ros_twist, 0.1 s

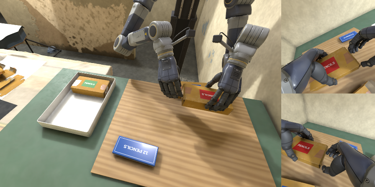R 503 -3 152, -1 48 -88, 100 0 -1, 41, tips 15 19 124, 21 75 126, 4 75 125, -12 76 122, -27 78 109. L 517 108 154, -4 -28 -96, -100 3 3, 86, tips 15 3 124, 21 -97 125, 4 -98 125, -13 -97 121, -27 -99 105. Base. Camera 919 -87 547, -67 -12 -74, -20 98 3

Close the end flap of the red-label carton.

right_twist: {linear: {x: -0.007, y: 0.006, z: 0.001}, angular: {x: 0.00, y: 0.00, z: 0.00}}
right_gripper: {position: 0.041}
right_thumb: {thumb_x: 0.000, thumb_y: 0.000, thumb_z: 0.000}
right_index: {index_x: 0.000, index_y: 0.000, index_z: 0.000}
right_middle: {middle_x: 0.000, middle_y: 0.000, middle_z: 0.000}
right_ring: {ring_x: 0.000, ring_y: 0.000, ring_z: 0.000}
right_little: {little_x: 0.000, little_y: 0.000, little_z: 0.000}
left_twist: {linear: {x: 0.000, y: 0.000, z: 0.000}, angular: {x: 0.00, y: 0.00, z: 0.00}}
left_gripper: {position: 0.071}
left_thumb: {thumb_x: 0.000, thumb_y: 0.000, thumb_z: 0.000}
left_index: {index_x: 0.000, index_y: 0.000, index_z: 0.000}
left_middle: {middle_x: 0.000, middle_y: 0.000, middle_z: 0.000}
left_ring: {ring_x: 0.000, ring_y: 0.000, ring_z: 0.000}
left_little: {little_x: 0.000, little_y: 0.000, little_z: 0.000}
cmd_vel: {linear: {x: 0.000, y: 0.000}, angular: {z: 0.00}}
